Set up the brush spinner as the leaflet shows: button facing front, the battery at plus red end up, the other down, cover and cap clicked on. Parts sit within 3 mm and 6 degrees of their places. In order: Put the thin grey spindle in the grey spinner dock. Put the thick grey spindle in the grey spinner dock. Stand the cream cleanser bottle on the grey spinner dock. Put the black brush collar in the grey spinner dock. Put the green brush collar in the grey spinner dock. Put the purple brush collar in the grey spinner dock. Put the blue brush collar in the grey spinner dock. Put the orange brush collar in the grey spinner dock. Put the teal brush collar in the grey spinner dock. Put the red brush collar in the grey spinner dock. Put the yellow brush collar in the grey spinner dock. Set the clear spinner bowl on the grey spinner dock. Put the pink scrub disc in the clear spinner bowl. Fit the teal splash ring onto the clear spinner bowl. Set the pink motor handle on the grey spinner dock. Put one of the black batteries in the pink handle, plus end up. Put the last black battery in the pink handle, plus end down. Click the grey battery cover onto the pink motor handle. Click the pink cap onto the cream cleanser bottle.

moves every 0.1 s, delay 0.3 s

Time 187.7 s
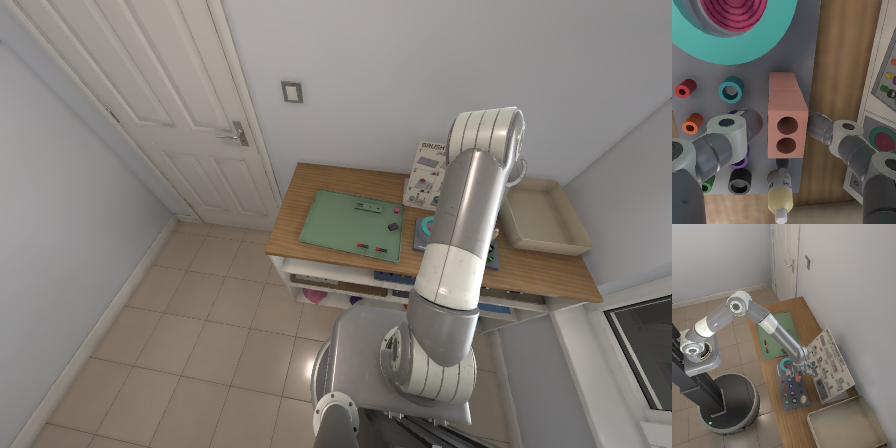C555 R632686385501600505528495596034t500470676i530607670m500528678r470610669e566559335

R500492500i500504496e495499500
R500496501e499499500
R500499500r500505496
Ri500501499r500504496
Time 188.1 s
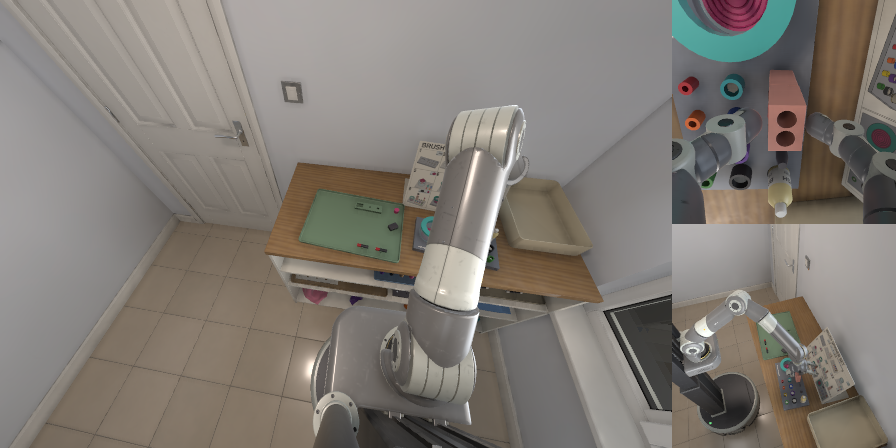C555 R632683385501600506528494596035t500470676i530623658m500528678r470619662e564558334

hold
Rm500501500
Rt500491504m500509503
Rt500472507m500529506
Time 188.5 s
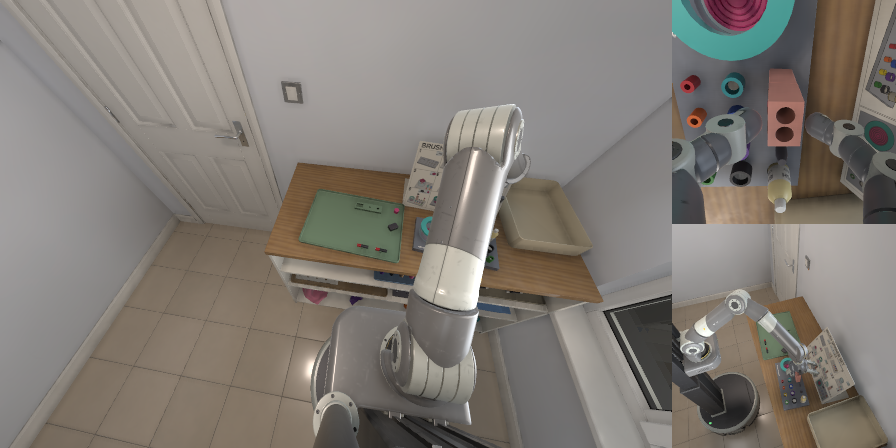C555 R632683385501600505528494596035t500470676i530624657m500528678r470623658e564558334

Rt500450504m500549503
Rt500446497m500551497
Rt500462495m500537494
hold
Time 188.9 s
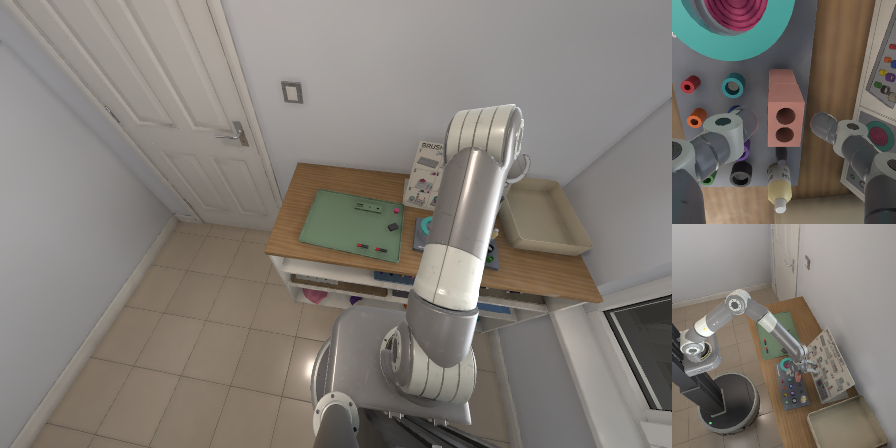C555 R632683385501600505528495596082t500448682i530624657m500553684r470624657e564558334

Rt500488496
hold
R500498500t500496498
R500493500
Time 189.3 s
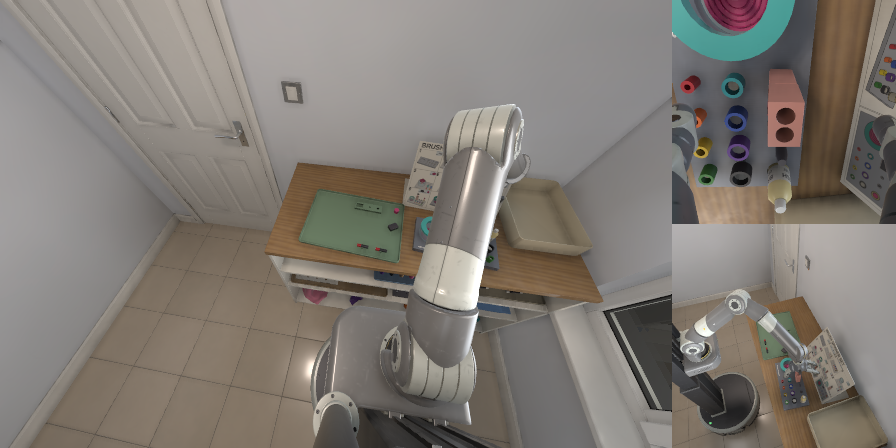C555 R632683385501600505528494596152t500412678i530624657m500589679r470624657e564558334

R500488500500499500500
R497485499500497500500
R494486498500493501500t500504500m500496500
R490490497500489501500t500512500m500489500
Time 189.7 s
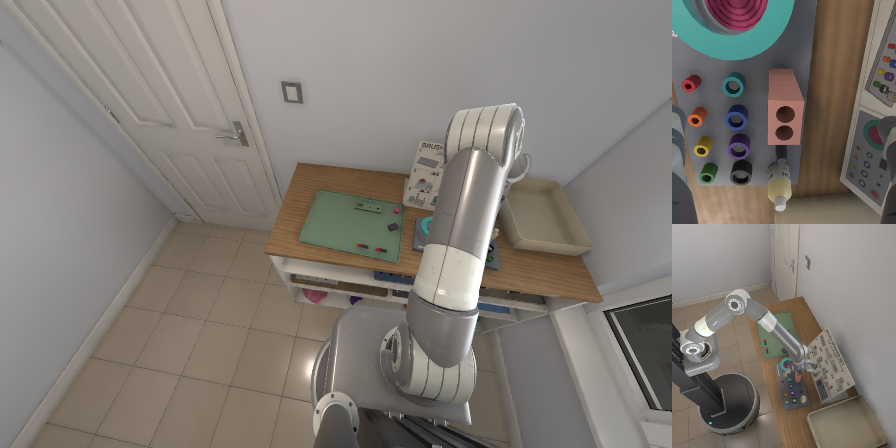C555 R632681385501600505528494596152t500407676i530624657m500590678r470624657e564557333

R487494497500486501500t500512500m500489500
R485497496500484502500t500511499m500490499
R484498496500482502500t500508499m500490499
R484499495500482502500t500507500m500489500
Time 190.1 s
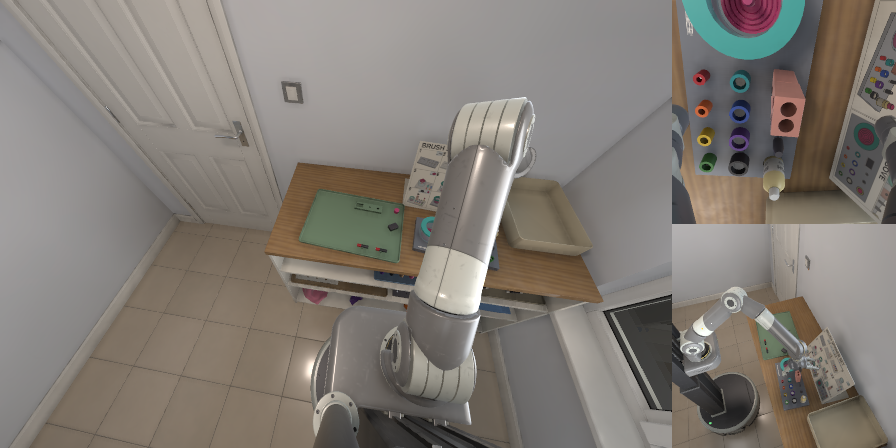C555 R628675384499600506515494599145t500415677i530624657m500582679r470625657e563552329

R484500496500482503500t500506500m500488500
R483501496500482503500t500506500m500488500
R483501496500482502500t500507500m500488500
R484501495500482502500t500508500m500488500
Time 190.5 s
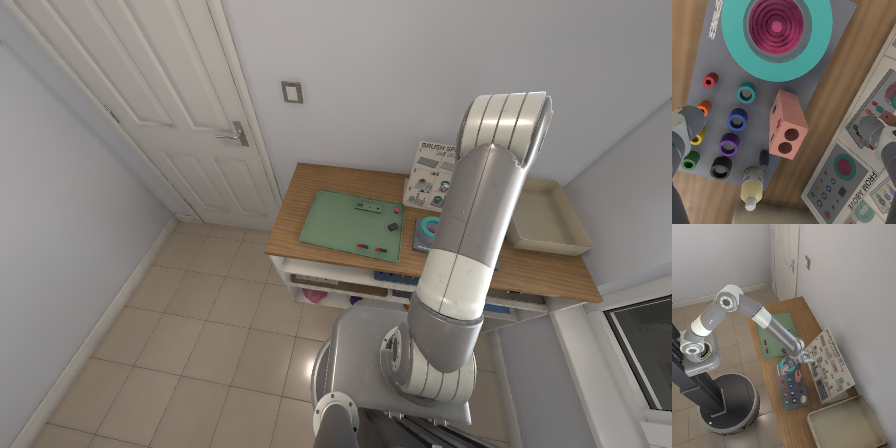C555 R621675382495600506487494599122t500425676i530624657m500570678r470625657e564548325

R483502495500482502500t500508500m500488500
R483503496499482502500t500509499m500488498e499499498
R483503496499482502500t500509500m500488493e498500500
R483503496499482502500t500509500m500488488
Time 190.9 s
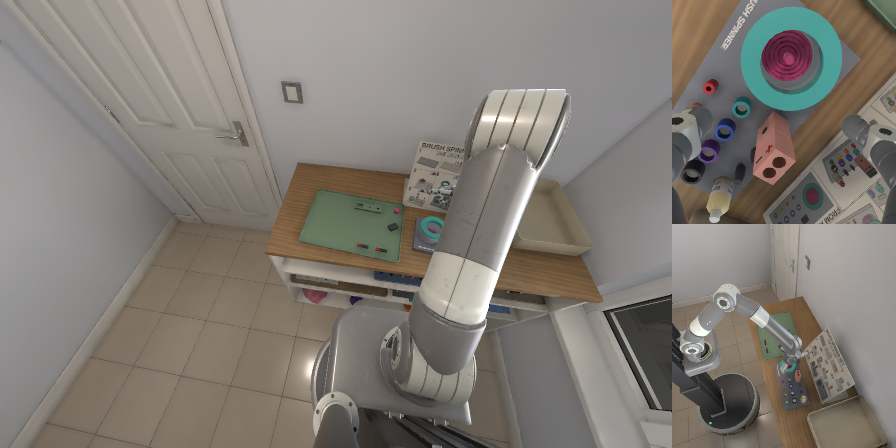C555 R613675380491599504460493591100t500432676i530624657m500555678r470625657e565545322

R484503496499482502500t500510500m500487484
R484503496499482502500t500510500m500489488
R483504496498482502500t500510498m500490493
R483504496498482502500t500511491m500491498
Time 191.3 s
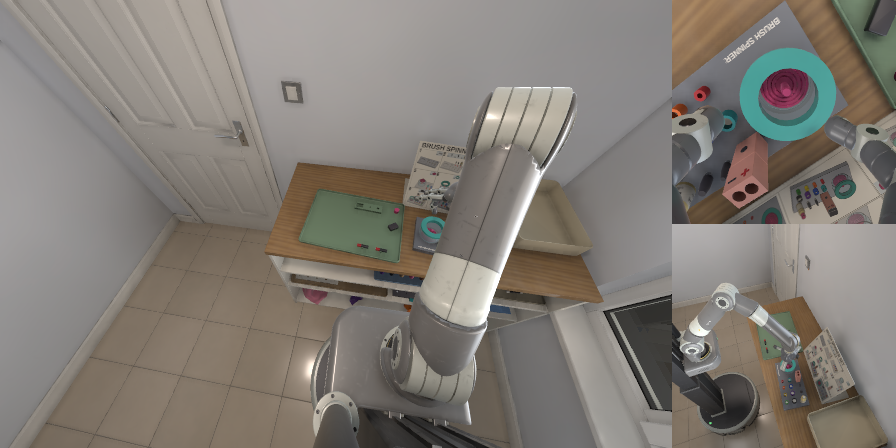C555 R606677378488599499436493576075t500441676i530624657m500539669r470625657e565545321

R483504496499482502500t500512487m500495500
R483504496499482502500t500512484m500495500
R483504496498482501500t500512488m500495500
R482505497498482501500t500509493
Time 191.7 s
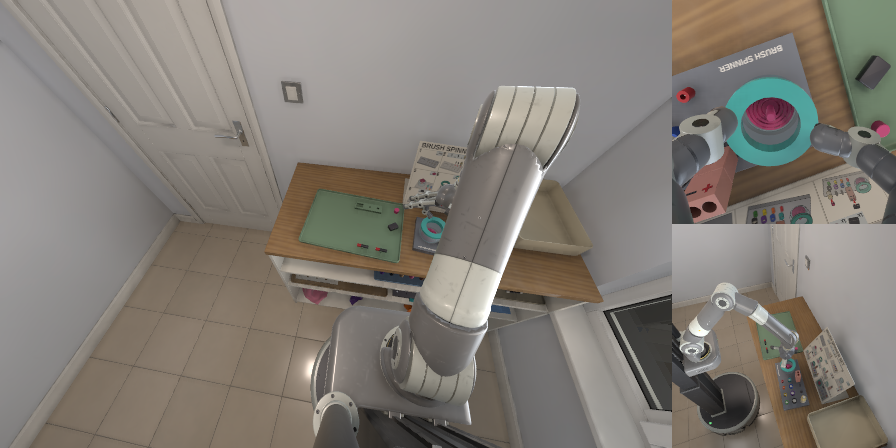C555 R597679376486599493415491552047t500456670i530624657m500526660r470625657e564544321

R482505497498482501500t500507498
R483505496498482501500t500506500
R483505496498482501500t500505501
R482506496498482501500t500503500m500498499
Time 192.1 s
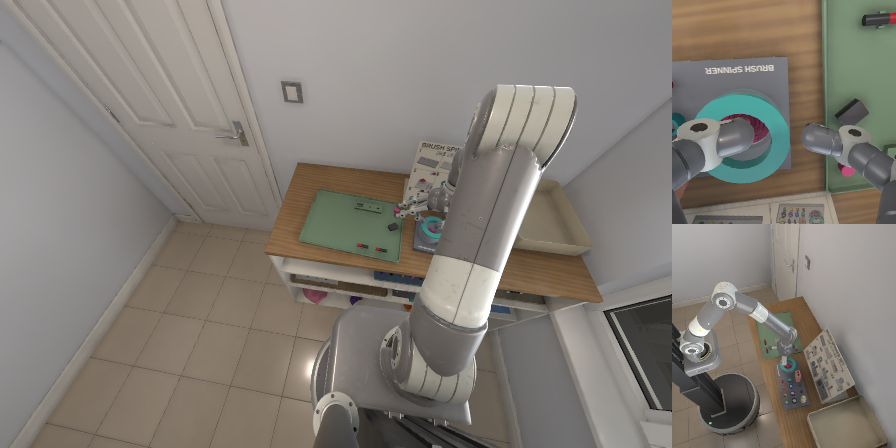C555 R590680374487598487405491529031t500468657i530624657m500522660r470625657e563544322

R482506496498481500500t500504499i500497503m500494497r500496504e490502504
R483506496498481500500t500501500i500501500m500499500r500501500e489502504
R483506496498482500500t500504499i500497503m500495498r500497503e491502504
R483506496498482500500t500502501i500501499m500504502r500501499e491501504
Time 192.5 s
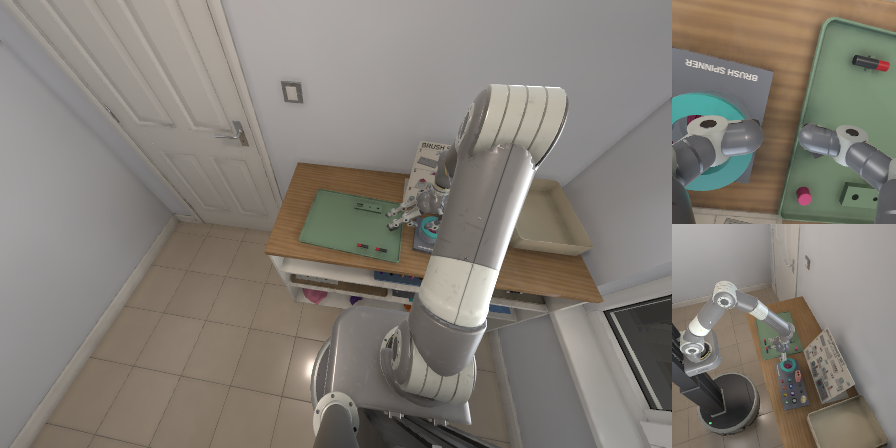C555 R583683372490598481400490501025t500473658i530624657m500521660r470625657e560545323

R482507495498482500500
R481507495498482500500i500502498m500504502
R482507496498482500500t500501500r500503497
R482508496498482499500
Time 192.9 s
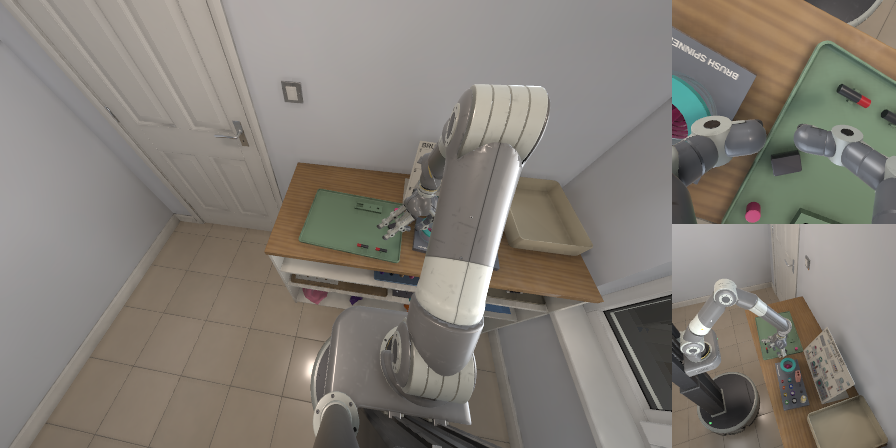C555 R575686370496597476404490473020t500475657i530623658m500518659r470623659e555545324

R482508496498482499500
R482508496498482499500
R482509496498482499500
R482509495498482499500
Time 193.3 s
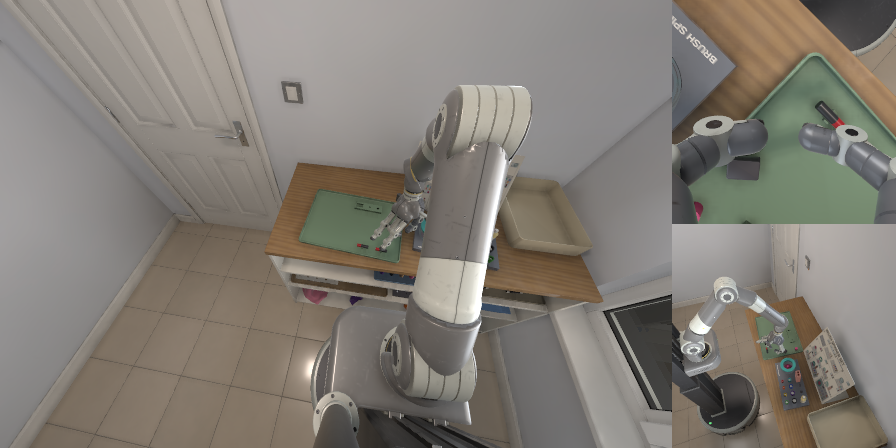C555 R567689368504596473416489447022t500476658i530625657m500521660r470623659e551546326

R482510495498482499500
R482511495499482499500
R482512495499482498500
R483514495499482498500
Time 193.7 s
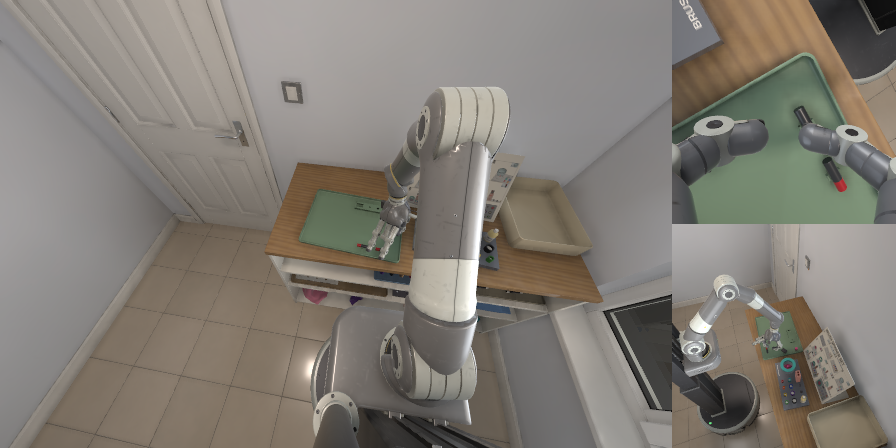C555 R559693366514595473434488426022t500476658i530625657m500521660r470623659e545548327

R484515496499483499500e481507504
R486515496499486499500
R489515497500489499500
R493515498500492499500
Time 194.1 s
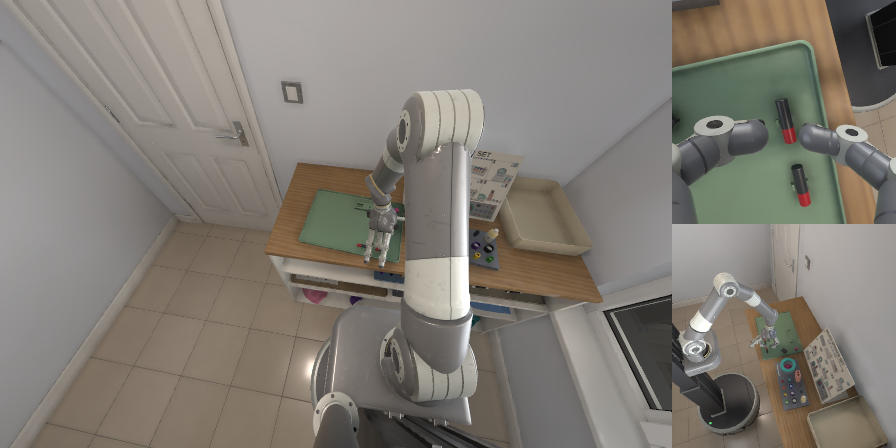C555 R552699364523594476457488411022t500476658i530625657m500521660r470622659e538550329

R496513498500496499500
R498507500
hold
hold
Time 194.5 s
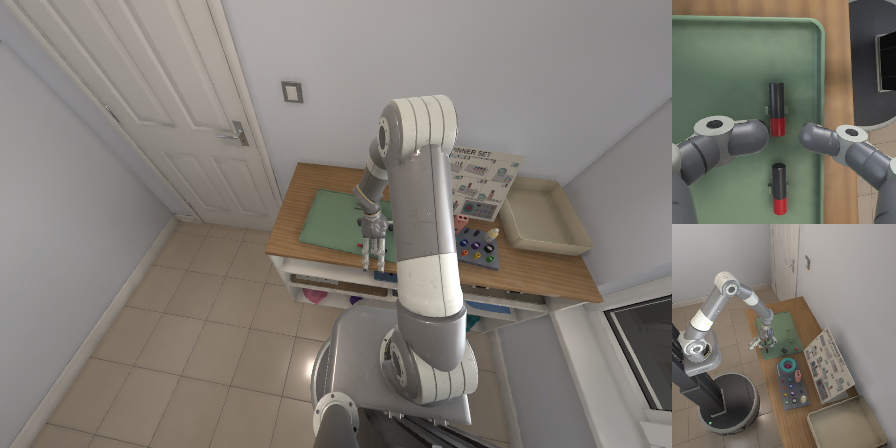C555 R548706363528594479471487405022t500476658i530625657m500521660r470622659e533554332

R501501500
R500503500
R500504500
R500505501
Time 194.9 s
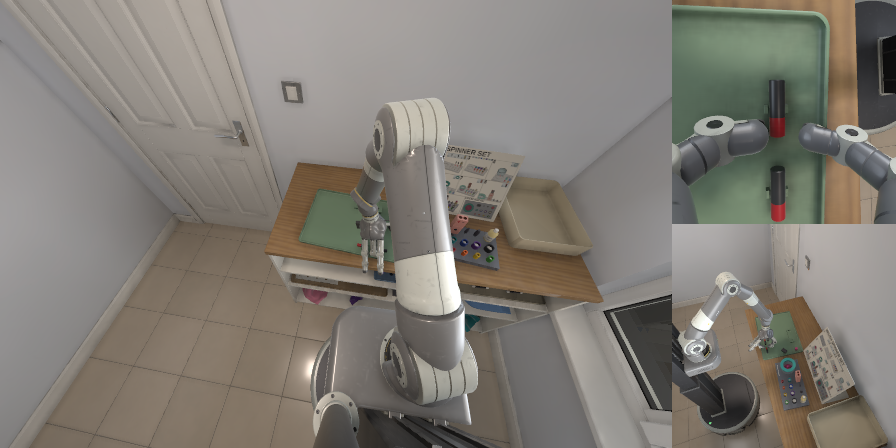C555 R547707363528594480471488405022t500476658i530625657m500521660r470622659e532554332

R500506501
R500505500
R500505500
R500505500
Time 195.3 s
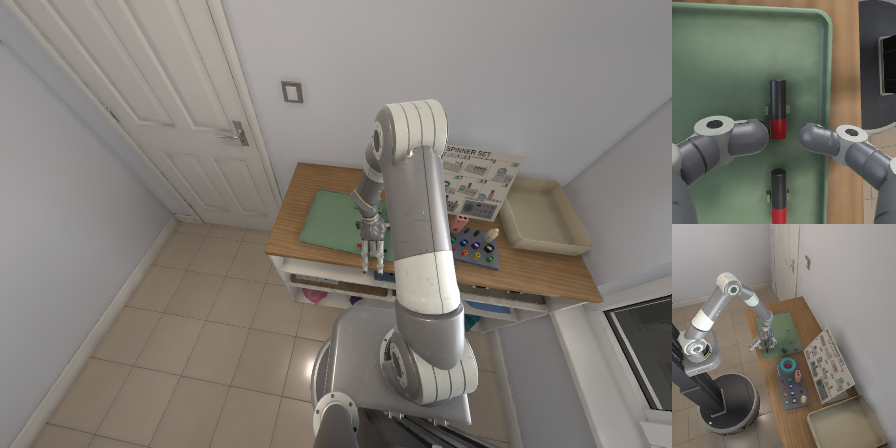C555 R547709363528594480471488405022t500476658i530625657m500521660r470622659e532556334

R500504500
R500503500
R500503500
R500503500
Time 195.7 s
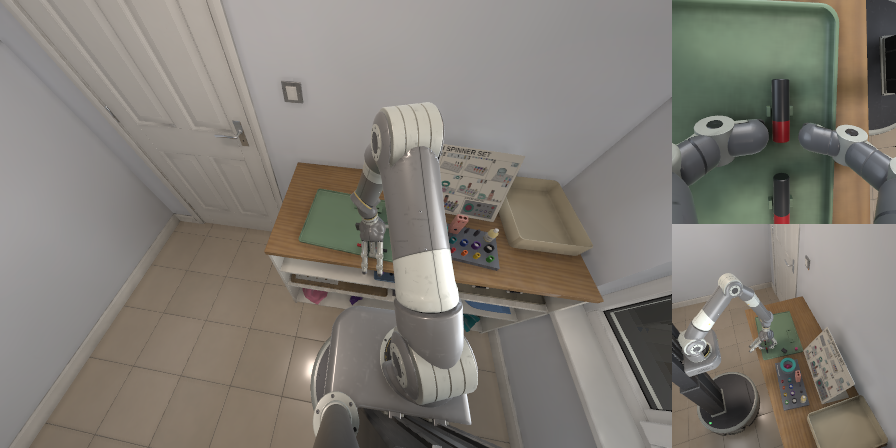C555 R547711363528594479471488405022t500476658i530625657m500521660r470622659e532558335

R500503500500499501500
R500504499
R500500499500500500500
R499499499t500498502
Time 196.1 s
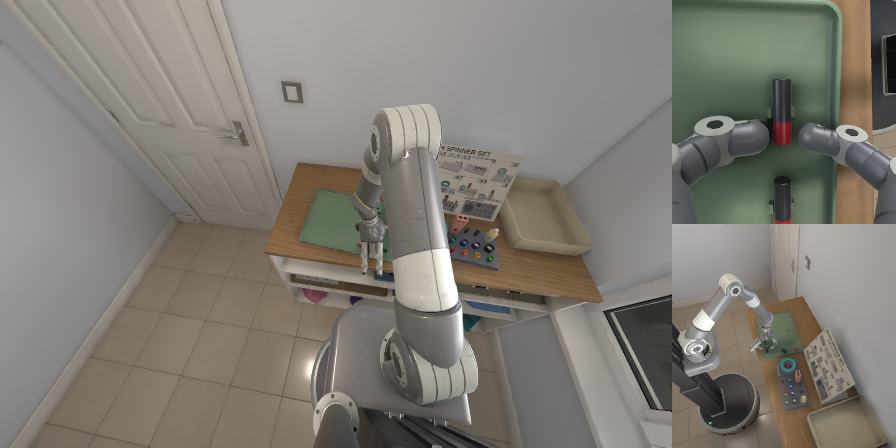C555 R547712364528594480471488405021t500477657i530625657m500521660r470622659e532558335

hold
R500500500
hold
Rt500499501
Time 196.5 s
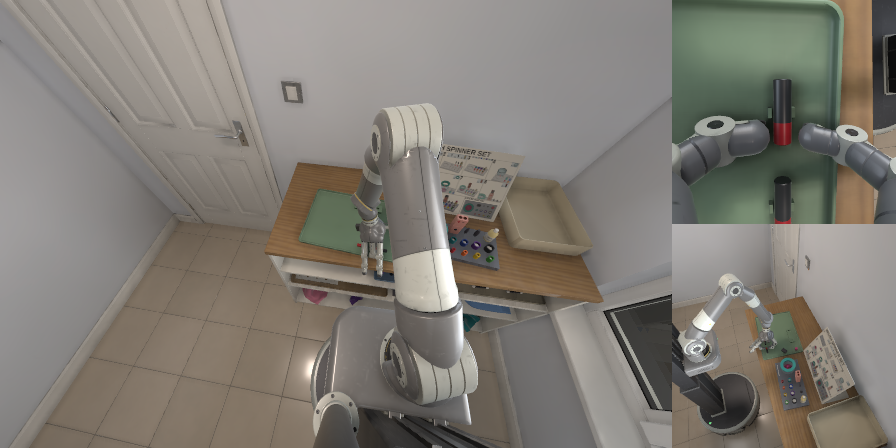C555 R547712363528594480472488405021t500477657i530625657m500521660r470622659e532558335

Rt500505501m500495500r500502498
R500500500499500500500
Rt500505500m500495500
Rt500504500m500495500
Rt500503500m500495500
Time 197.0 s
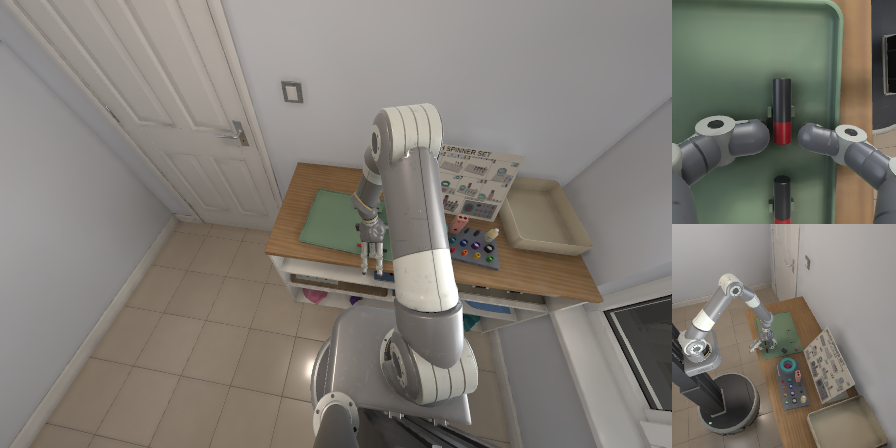C555 R547712363528594480472488405016t500479658i530625657m500518660r470622660e532558335

Rt500503500m500495500
Rt500499500m500499500
Rt500501499i500498502m500497498r500502498
Rt500503497i500494505m500494496r500499501
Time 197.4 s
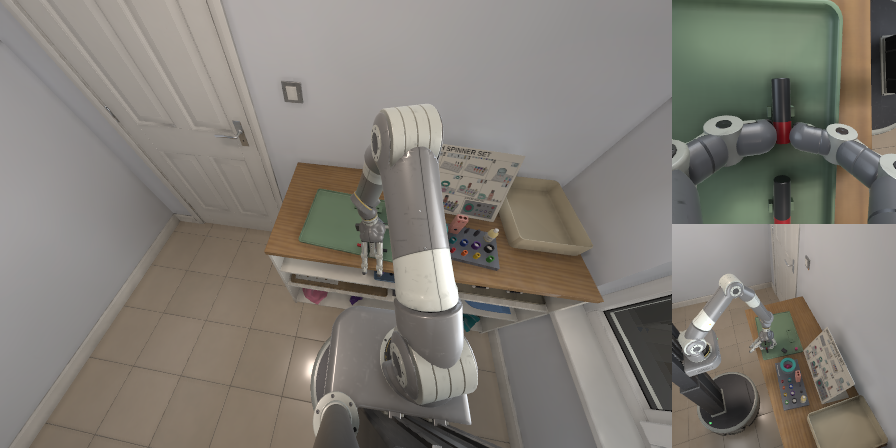C555 R547712363528594479472487405008t500482658i530625657m500514661r470621660e532558335

Rt500505497i500493506m500492495r500494504
Rt500504497i500492506m500493496r500492506
Rt500505497i500492506m500492496r500492506
Rt500504498i500492506m500495498r500492505
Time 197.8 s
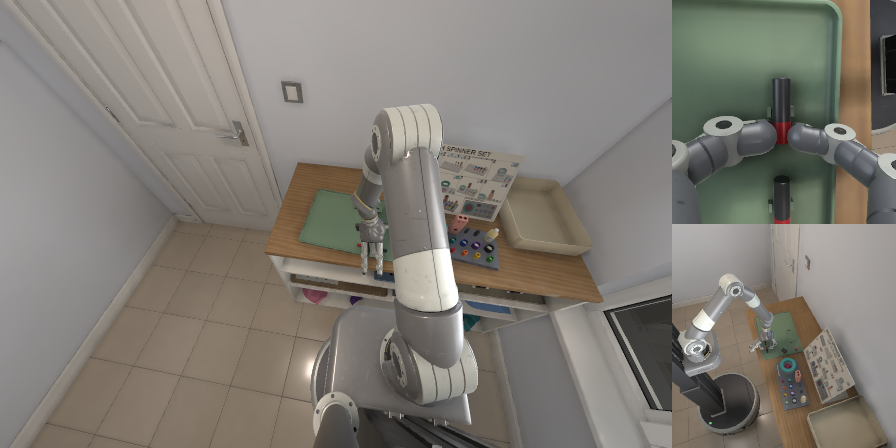C555 R547712363528594479472487405007t500482658i530620661m500513659r470619662e532558335

Rt500502499i500492505m500497499r500492505
Ri500492505
R500498500i500492505r500495503
R501492500500501500500i500495503
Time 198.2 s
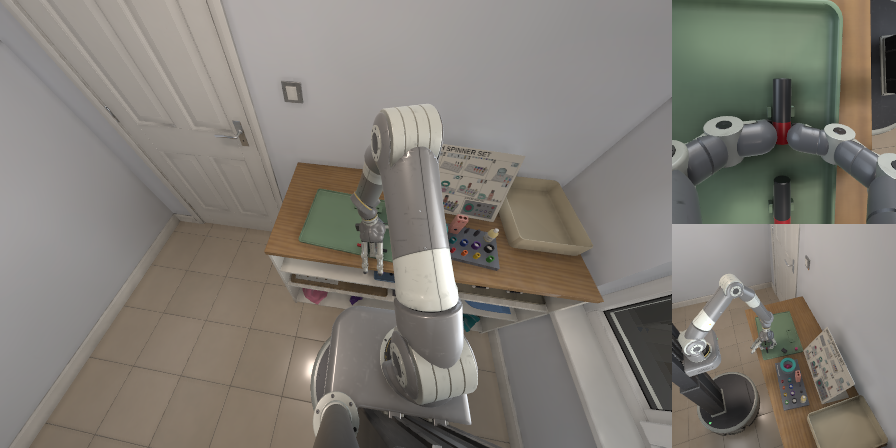C555 R547712363528594479472487405007t500482658i530611667m500513660r470608669e532558335

R502488500500505500500
R505487501500511500500t500503499i500499500m500497499r500499500
R508488503500517500500i500501500r500501499
R511488504500522501500m500496499r500501499
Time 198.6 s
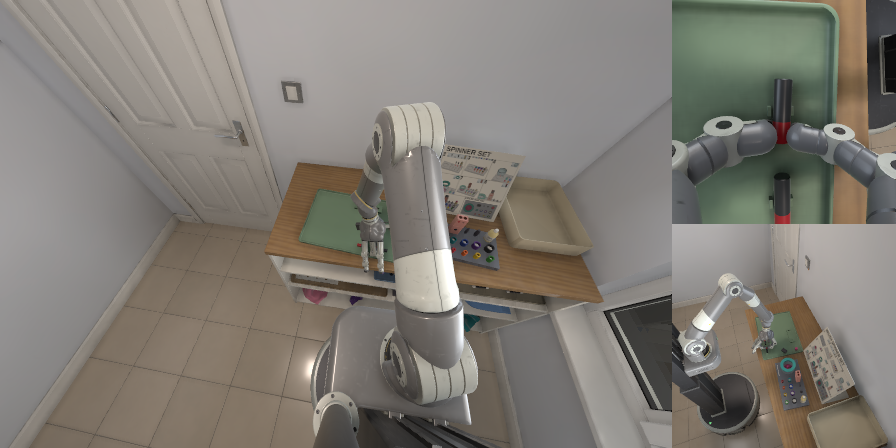C555 R548709363527594478469488406007t500482658i530604672m500512660r470604672e533556334

R513488503500526501500t500503498i500499501m500495498r500499501
R514489503500528501500t500504498i500496502m500494497r500496503
R513489504500528501500m500493496r500493504
R514490504501528501500t500505497i500495502
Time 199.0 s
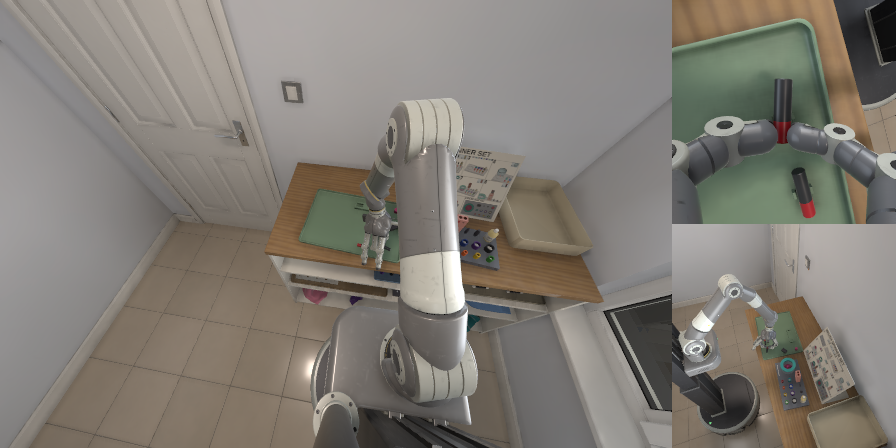C555 R552704365518594471440488421006t500483658i530605672m500512660r470604671e540554333

R515490504501528501500i500494503m500492496e514497497
R515490503501528501500i500494503r500497501
R514490503502528501500t500506497m500491496r500497501
R515491503502528501500
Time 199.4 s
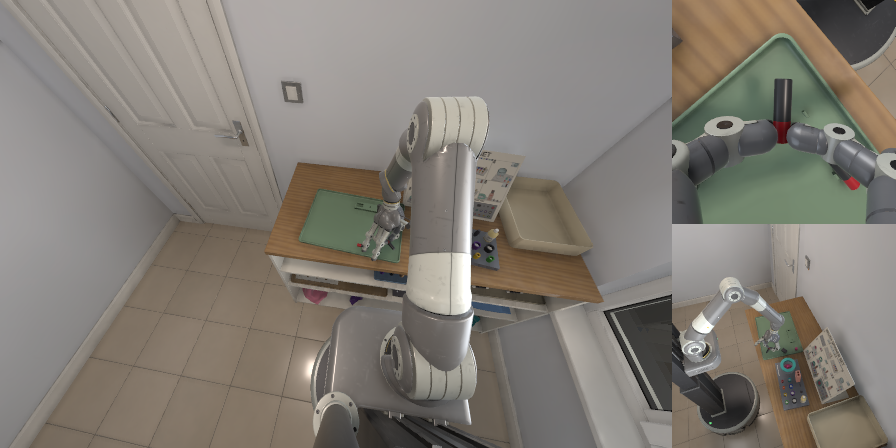C555 R558698366502595468410487459006t500483658i530598675m500512660r470598675e547553332

R516491503503528501500
R516491503503527500500
R515490503503527500500
R515491503504528500500
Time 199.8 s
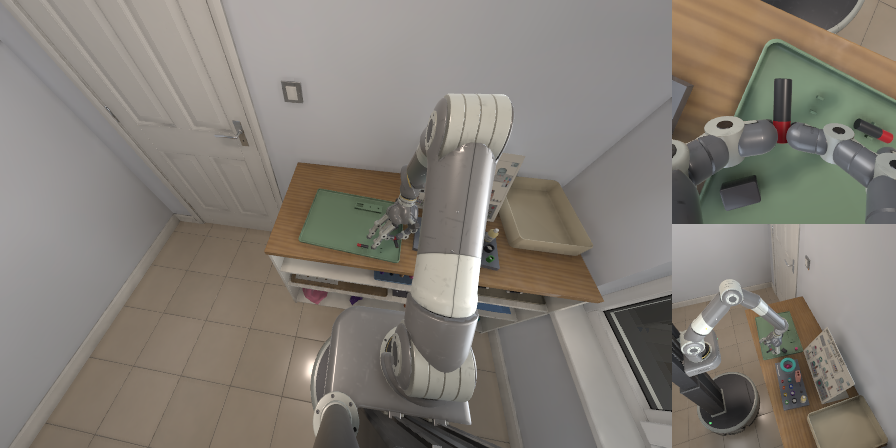C555 R565694368488596474401487501006t500483658i530595676m500512661r470595676e554550329

R516491503504528499500
R516491502504527498500
R516490503505527497500e499488488
R517490503505527497500e496488488
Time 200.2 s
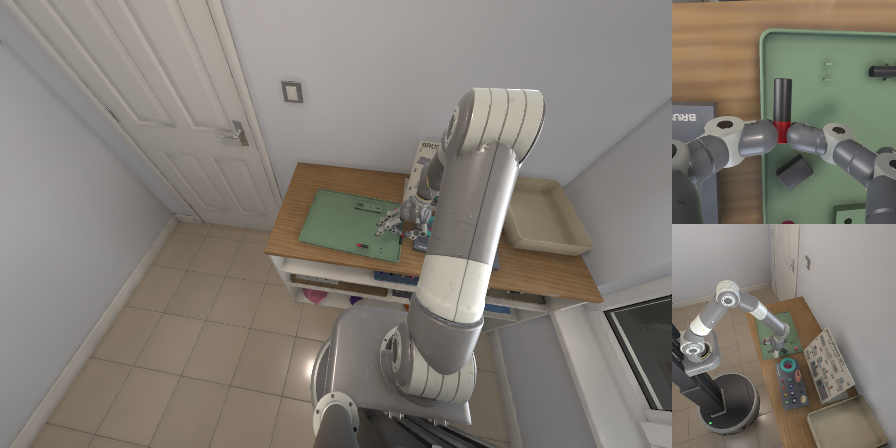C555 R570691370481597485408487537006t500483658i530595676m500512661r470595676e559546324

R517490503505527496500
R517491503505527495500
R517490504505527494500
R517490504504526492500
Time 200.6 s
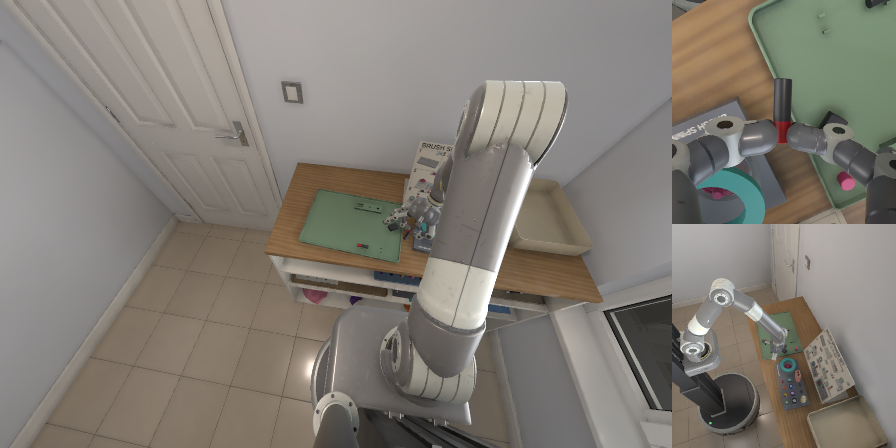C555 R579686372483599502435487575006t500483658i530595676m500512661r470595676e558541319

R517490505504526491500
R518489506503526490500
R519490505502525489500
R519490506501524487500
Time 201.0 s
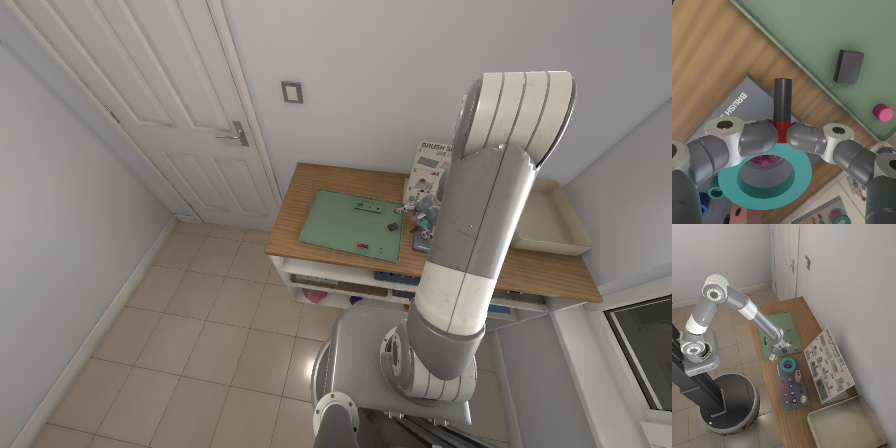C555 R586682374496599512465487593006t500483658i530595676m500512661r470595676e552537315

R520491507500524485500e451515514
R521490508498523484500e444524520
R521490509497521483500e443533524
R522490510495520482500e447541527
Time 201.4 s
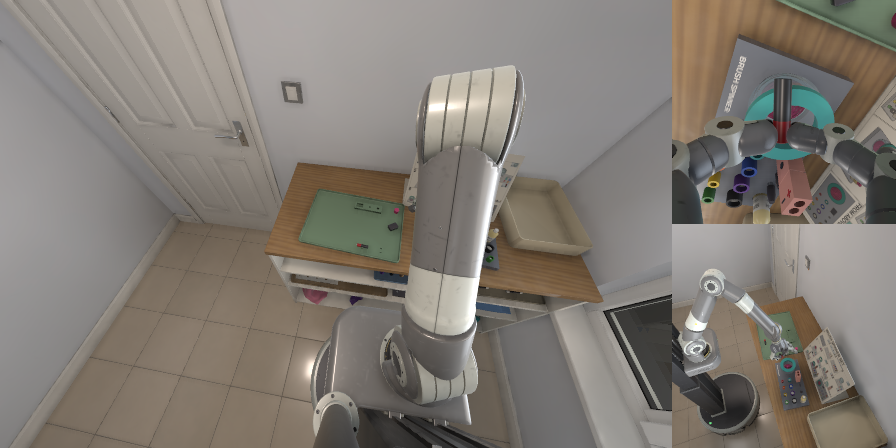C555 R596678376519598511501488599006t500483658i530595676m500512661r470595676e536540317

R523491510493519481500e459545528
R524492510491517480500e472546528
R526492510489516478500e484549530
R527493511487514477500e495551531
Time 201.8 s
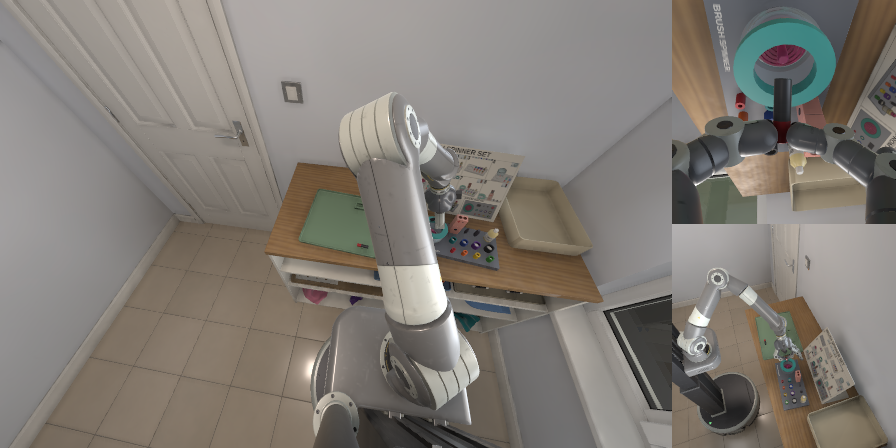C555 R606673380544590495530490595006t500483658i530595676m500512661r470595676e516555328

R528495511486511477500e502553531
R527497509485508478500e502560529
R524500508485506479500e504564526
R519503507486503482500e504559519
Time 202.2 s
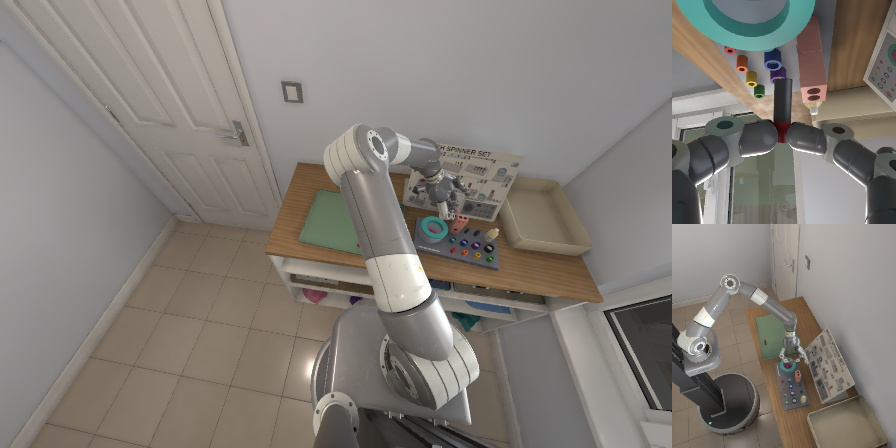C555 R619669384566568469548493587006t500483658i530595676m500512661r470595676e513576341

R515506505489501486500
R510510502493501492500
R505510500496500496500t500505497i500499500r500499500
R502506500t500504498m500493496
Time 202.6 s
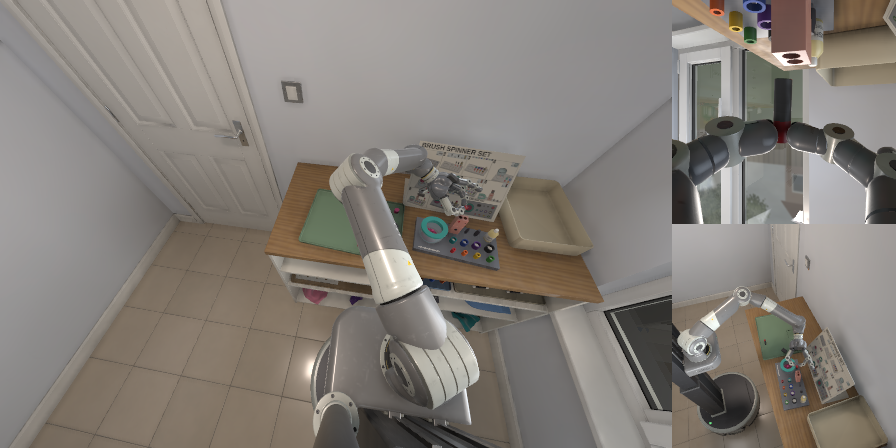C555 R628669387578542454553496585006t500483658i530595676m500512661r470595676e515600349

Rt500503499i500502499m500495497r500502499
Ri500506497r500506497
Ri500508496r500508497
R500501500i500507497r500507497
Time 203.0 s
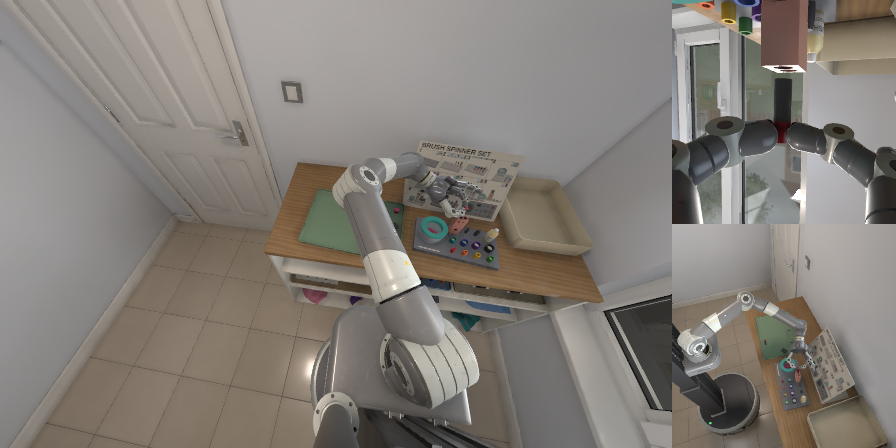C555 R629672387579538452553497585006t500483658i530594676m500512661r470594676e516605351

R500501500499500499500
R501502500498500499500t500503498i500503498r500503498
R501503500497500499500
R501503500497500499500
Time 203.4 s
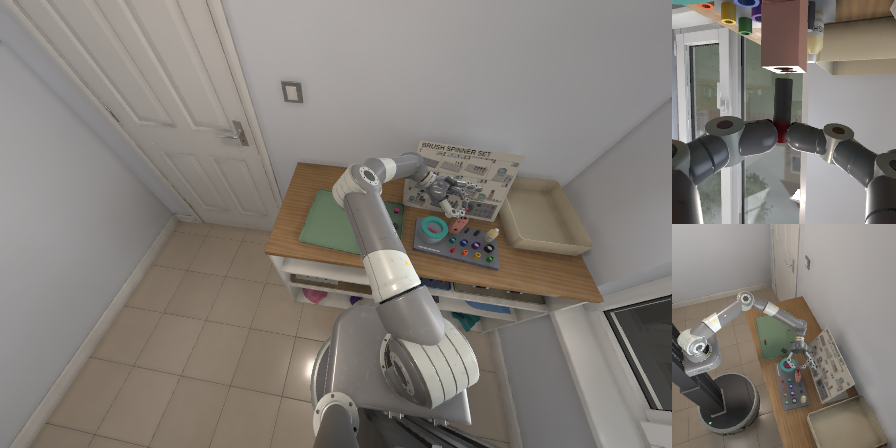C555 R629672387580537452552497585006t500483659i530603672m500512660r470602673e516606351

hold
R500502500
R500504500
R500505500
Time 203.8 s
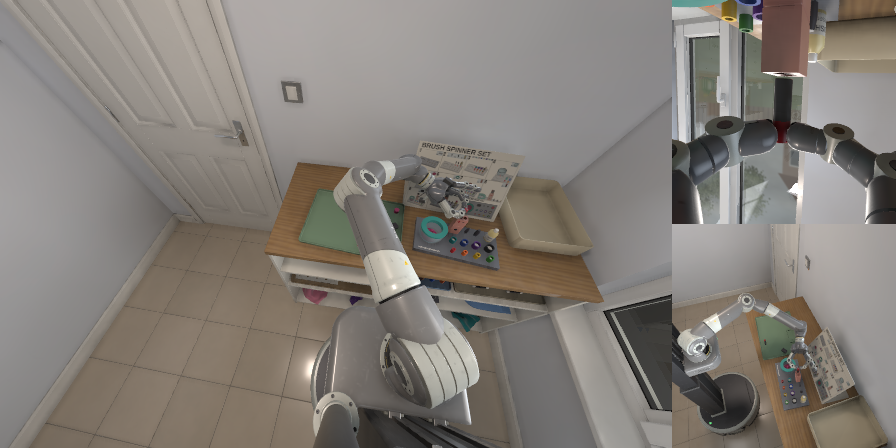C555 R629673387580534451552500585006t500483658i530604671m500512660r470604671e517608351

R500505500
R500504500
R500503500
R500501500
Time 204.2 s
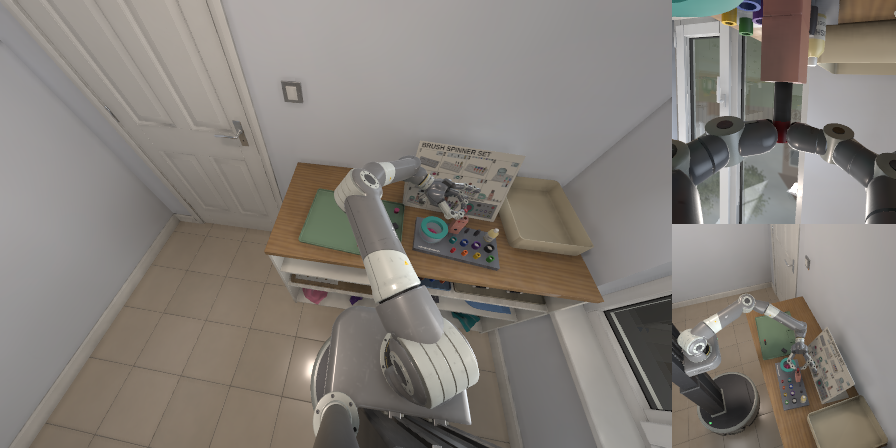C555 R629675387580534451552500585006t500483658i530604671m500512660r470605671e517610351

hold
hold
R500501500
R500503500
R500506500
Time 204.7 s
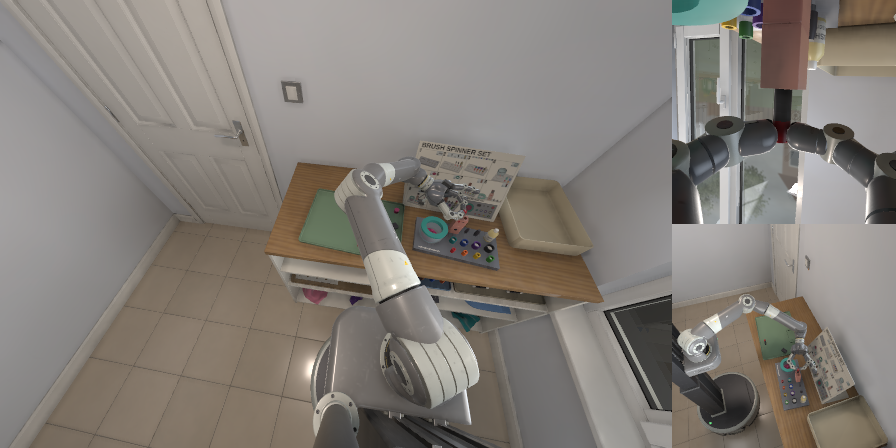C555 R629676387580534451552500585006t500483658i530604671m500512660r470605671e518610352

R500507500
R500508500
R500507500
R500506500
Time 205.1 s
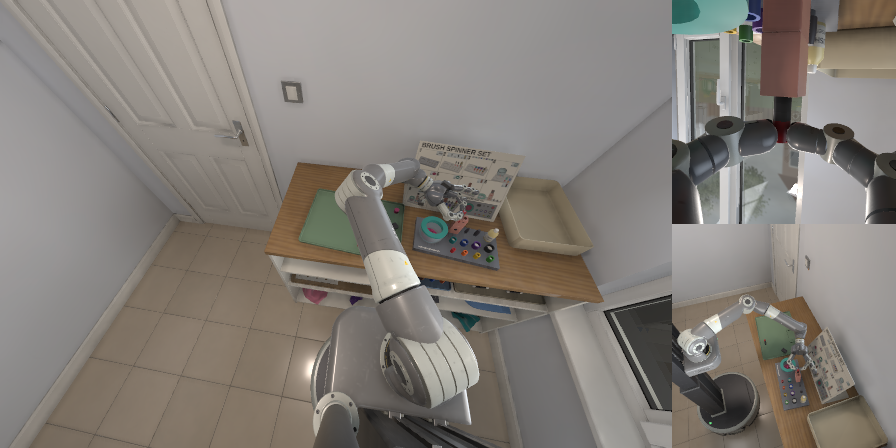C555 R629678387580534451552500585006t500483658i530604671m500512661r470605671e518612352

R500505500
hold
R501501500
R500501500
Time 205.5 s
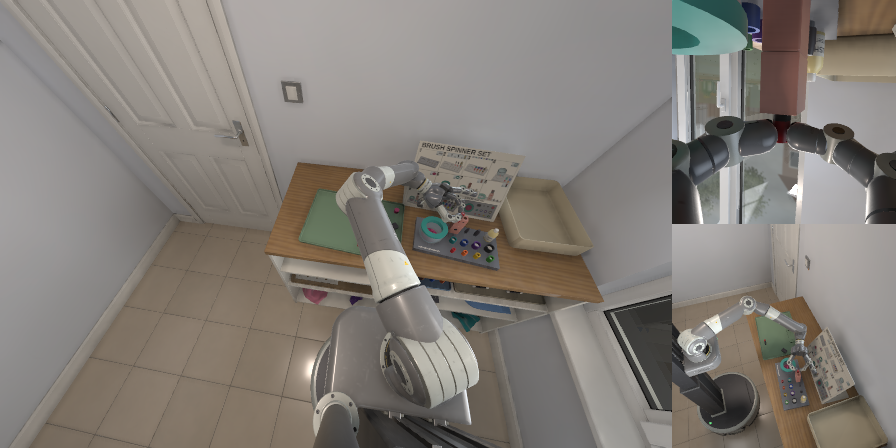C555 R629681387580534451552500585006t500483658i530604671m500512661r470605671e519613352

hold
R500500500
hold
Ri500501500m500497498
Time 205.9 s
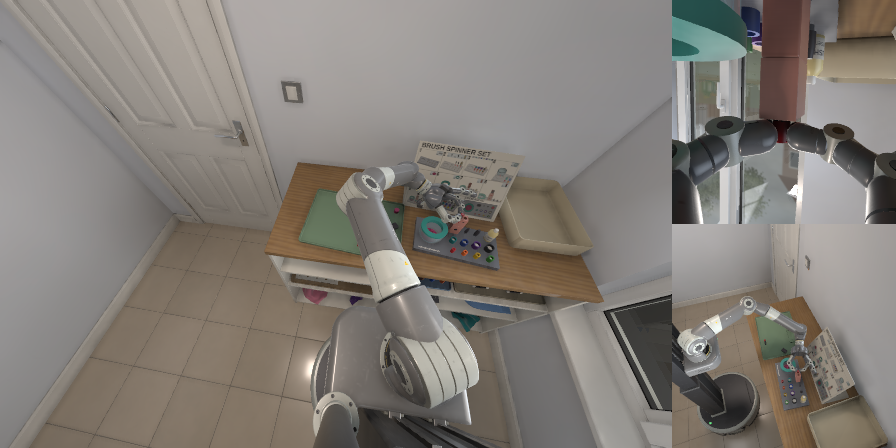C555 R629682387580534451552500585006t500483658i530604671m500512661r470605671e519614352

Rt500501499i500501500m500499499
Rt500499500i500499500m500501500
Rt500497500i500499500m500502500
Rt500496500m500504500
Rt500494500i500508495m500508500r500507496
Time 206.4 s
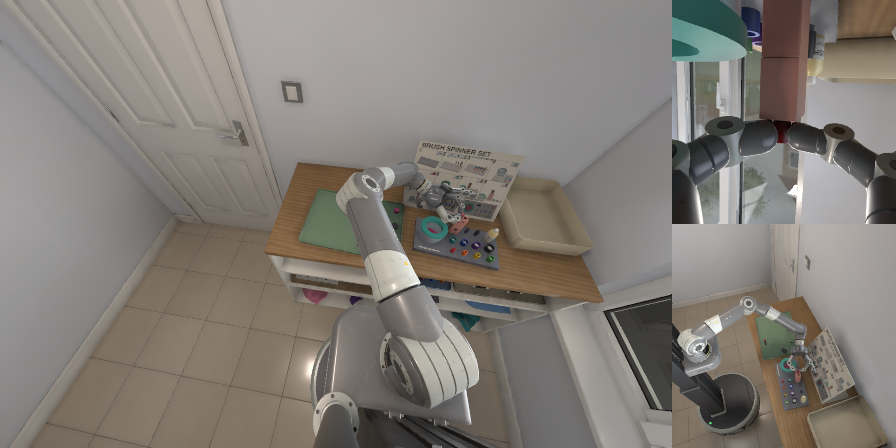C555 R629682387580534451552500585006t500483658i530605671m500512660r470605671e519614352

Rt500496500i500514491m500506500r500513492
Rt500498500i500516490r500516489
Ri500513491r500512491
Ri500508494r500508493
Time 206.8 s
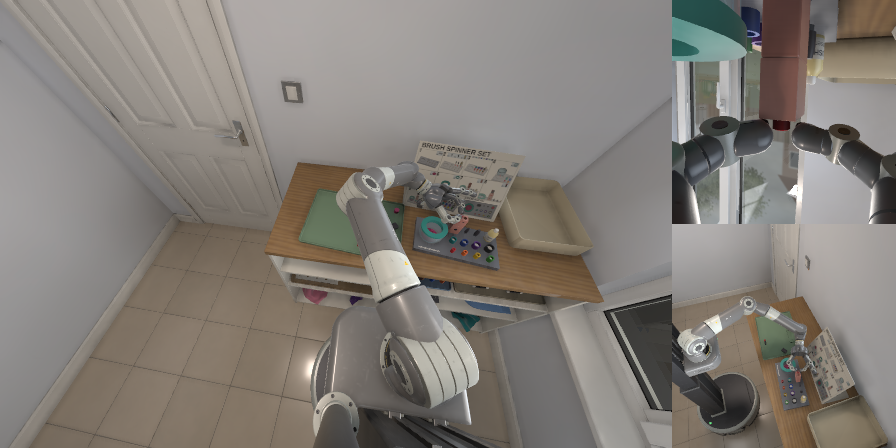C555 R629682387580534451552500585017t500478658i530610668m500519660r470610668e519614352

Rr500505496
Ri500503497
hold
hold
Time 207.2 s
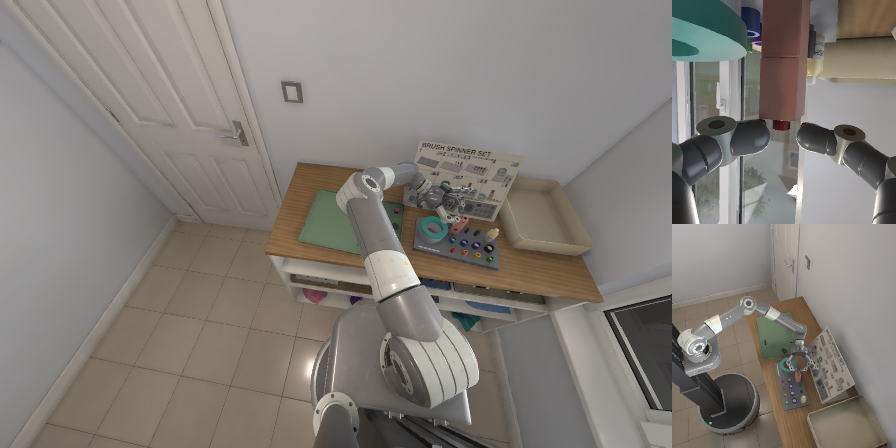C555 R629682387580534451552500585019t500477658i530623659m500520661r470624658e519614352

R500493500i500503497
R500488500i500504496
R500491500e503487500
Re511483502
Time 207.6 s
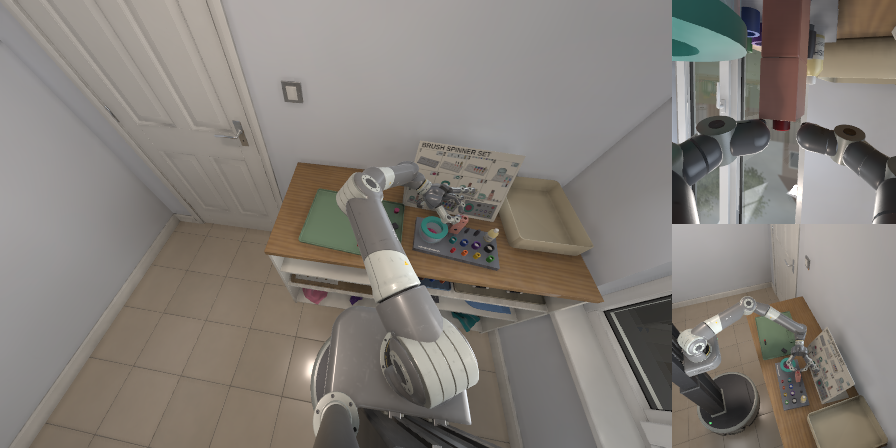C555 R629681387580534451552500585019t500477658i530622660m500520661r470624657e518613352

Re516479502
Re517481502
Re517482501
Re518483501
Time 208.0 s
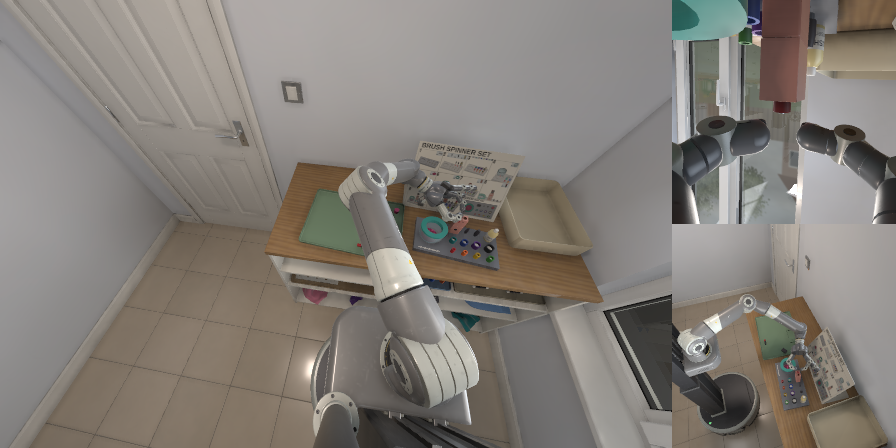C555 R629679387580534451552500585019t500477658i530622660m500520661r470624657e522606352

R500500499e520483501
Re521485501
Re521486500
Re521488500
